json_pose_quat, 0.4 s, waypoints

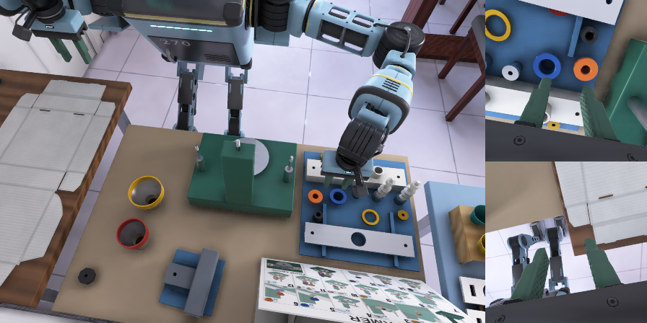R 322 -237 323, -1 0 -100, 0 -100 0, 43. L 488 461 129, 0 0 -100, 0 -100 0, 35. Base. Camera 887 277 871, -50 -8 -86, -14 99 -1
{"right": {"position": [0.322, -0.237, 0.323], "rotation": [0.000, -1.000, 0.000, 0.004], "gripper": 0.043}, "left": {"position": [0.488, 0.461, 0.129], "rotation": [0.002, 1.000, 0.000, -0.001], "gripper": 0.035}, "base": [0.000, 0.000, 0.000]}

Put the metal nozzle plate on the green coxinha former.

{"left": {"position": [0.575, 0.531, 0.082], "rotation": [-0.001, 1.000, 0.000, 0.002]}}
